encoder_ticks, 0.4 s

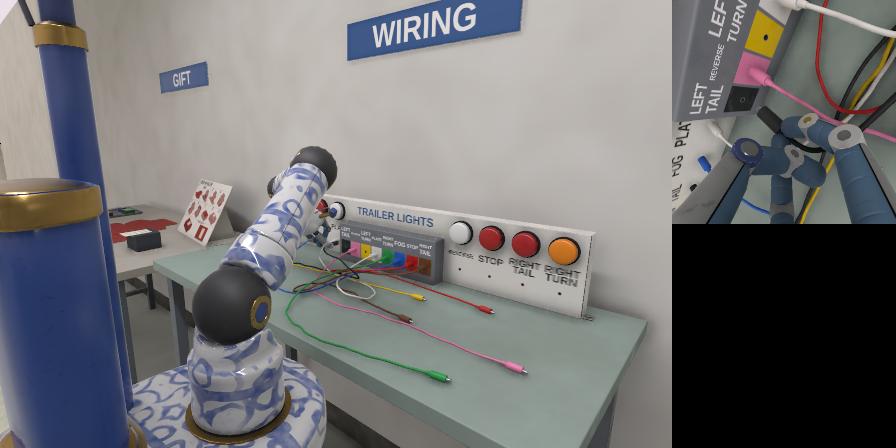R joints -11 56 52 72 -87 67 -87, 667 318 86, 65 -15 -75, -73 17 -66, 13, tips 0 26 111, 8 2 144, -9 2 144. Torso joints 500. Base. Camera -279 -465 426, 76 61 -22, 62 -78 -1
1921,2681,2635,2871,1054,2811,1053,13,0,26,111,8,2,144,-9,2,144,500,0,0,2048

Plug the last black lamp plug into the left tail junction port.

1917,2742,2628,2812,1022,2741,980,12,0,26,111,-9,0,135,8,-1,135,501,0,0,2048
